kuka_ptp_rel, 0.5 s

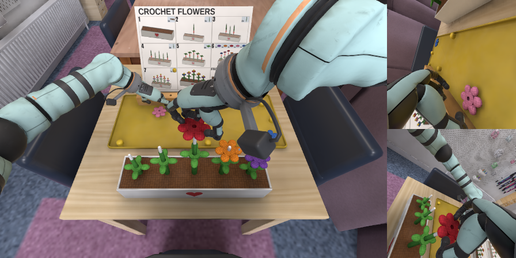R joints 102 55 -56 132 108 -84 68, 386 -2 997, 0 0 -100, 50 86 0, 24, tips 13 14 90, 13 65 91, 5 37 55. L joints 76 44 -58 63 126 -68 -69, 657 130 776, 34 -7 -94, 20 98 0, 33, tips 13 -8 92, 13 -71 93, 5 -36 62. Torso joints 152. Base. Head 0 40. Camera 206 0 1252, 58 0 -81, 0 -100 0

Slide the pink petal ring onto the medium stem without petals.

R: PTP_REL {A1 -1.31, A2 -0.02, A3 -0.16, A4 1.31, A5 -2.52, A6 0.37, A7 -0.60}
R: GRIP(8.9)
L: PTP_REL {A1 -0.81, A2 -1.03, A3 0.15, A4 -1.08, A5 -0.64, A6 0.62, A7 -1.12}
